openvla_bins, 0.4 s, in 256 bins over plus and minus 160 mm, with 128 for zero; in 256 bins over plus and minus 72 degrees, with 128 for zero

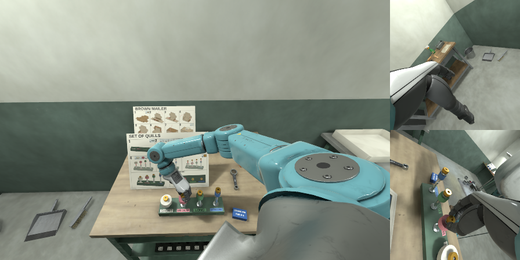R -55 281 632, 0 81 59, 73 41 -55, 14, tips 15 34 124, 24 63 125, 7 62 125. L -540 373 19, -1 80 60, 97 16 -19, 96, tips 15 12 123, 21 -106 124, 4 -106 125. Base. Head -46 36. Camera 1542, 0 -81 -59

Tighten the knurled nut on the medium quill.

129 128 128 128 194 177 0 128 128 128 128 127 129 128 128 128 128 128 128 128 128 128 255 128 128 128 128 128 128 128 128 128 128 128 128 128 128
